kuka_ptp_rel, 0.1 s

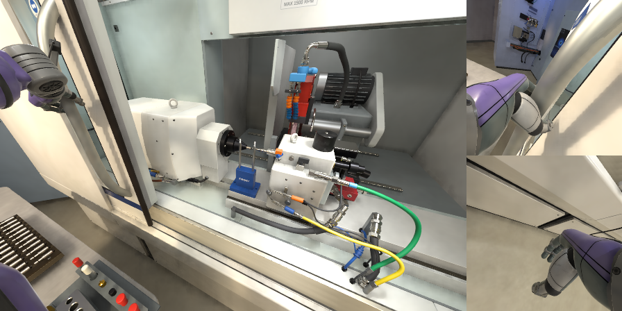R joints -26 10 13 86 -6 -51 33, 58 -374 637, -48 4 -88, 67 -62 -40, 52, tips 15 13 125, 21 80 125, 4 80 125, -12 81 122. L joints -2 111 11 86 52 -66 142, 467 657 1344, 78 27 -57, 32 -95 0, 26, tips 14 -28 124, 21 -69 126, 4 -69 125, -12 -69 122. Torso joints 537. Base. Head 15 31. Camera 92 19 1456, 83 22 -51, 25 -97 0

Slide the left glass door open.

R: GRIP(51.6)
L: PTP_REL {A1 -6.30, A2 2.03, A3 2.16, A4 -6.71, A5 2.91, A6 2.73, A7 -0.12}
L: GRIP(8.0)
